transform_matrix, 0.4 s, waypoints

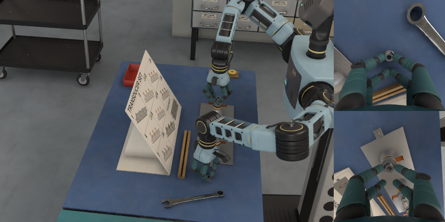R 378 -95 90, 0 0 -100, -88 47 0, 22, tips 19 -19 130, 19 20 131, -19 15 129, -19 -15 129. L 438 268 15, 0 0 -100, 61 79 0, 13, tips 18 14 131, 19 -15 131, -19 -6 128, -19 7 128. Base. Camera 565 1517 1164, 1 -82 -58, -100 -2 2
right matrix: -0.472 -0.882 -0.003 0.378 -0.882 0.472 -0.005 -0.095 0.005 0.000 -1.000 0.090; gripper: 0.022; thumb: 0.019 -0.019 0.130; index: 0.019 0.020 0.131; middle: -0.019 0.015 0.129; ring: -0.019 -0.015 0.129
left matrix: -0.792 0.610 0.001 0.438 0.610 0.792 0.003 0.268 0.001 0.003 -1.000 0.015; gripper: 0.013; thumb: 0.018 0.014 0.131; index: 0.019 -0.015 0.131; middle: -0.019 -0.006 0.128; ring: -0.019 0.007 0.128
base: 0.000 0.000 0.000

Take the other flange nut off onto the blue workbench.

right matrix: -0.989 -0.145 -0.004 0.388 -0.145 0.989 -0.005 -0.108 0.004 -0.005 -1.000 0.090; gripper: 0.024; thumb: 0.019 -0.020 0.131; index: 0.019 0.019 0.131; middle: -0.019 0.019 0.131; ring: -0.019 -0.020 0.131
left gripper: 0.000; thumb: 0.018 0.005 0.128; index: 0.019 -0.003 0.126; middle: -0.019 -0.002 0.127; ring: -0.019 0.004 0.127
